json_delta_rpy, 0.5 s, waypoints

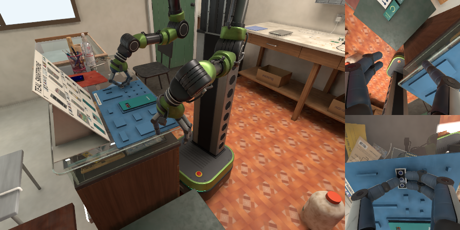R 423 -238 14, 6 -2 -100, -97 25 -6, 10, tips 0 -14 131, 12 13 131, -12 13 131. L 534 286 57, 0 0 -100, 41 -91 0, 85, tips 0 52 145, 12 -50 146, -12 -50 146. Base. Camera 862 657 501, -54 -60 -59, -73 69 -3

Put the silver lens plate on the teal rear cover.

{"right": {"position": {"x": 12.8, "y": 31.2, "z": 24.8}, "rotation": {"roll": 0.0, "pitch": 0.1, "yaw": 0.0}, "grip": 0.00, "thumb": {"thumb_x": 0.0, "thumb_y": 2.8, "thumb_z": -3.1}, "index": {"index_x": 0.0, "index_y": -2.2, "index_z": -1.9}, "middle": {"middle_x": 0.0, "middle_y": -2.2, "middle_z": -1.8}}, "left": {"position": {"x": 0.2, "y": 0.1, "z": 0.0}, "thumb": {"thumb_x": 0.0, "thumb_y": 0.1, "thumb_z": -0.1}, "index": {"index_x": 0.0, "index_y": -0.4, "index_z": 0.0}, "middle": {"middle_x": 0.0, "middle_y": -0.4, "middle_z": 0.0}}, "base": {"forward": 0.2, "left": -0.1, "turn_left": 0.0}}
